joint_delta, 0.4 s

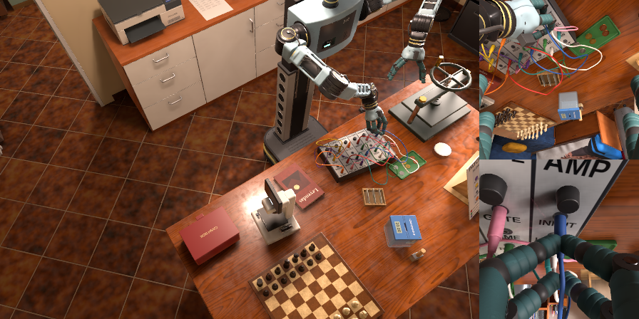R joints 82 -4 -127 88 37 -65 29, 475 53 857, 63 3 -77, -4 100 1, 0, tips 19 -4 129, 19 7 129, -19 5 131, -19 -5 131. L joints 136 57 -124 128 -78 57 113, 438 136 1146, 33 -30 -90, 68 74 0, 112, tips 19 66 131, 19 -66 131, -19 -66 131, -19 66 131. Torso joints 782. Base. Camera 1010 -980 2265, -47 23 -85, 53 85 -6

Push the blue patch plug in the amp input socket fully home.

R499500499495498502499513t500489502i500509501m500511500r500490500 L499499500499500499499500t500500500i500500500m500500500r500499500 B500500500
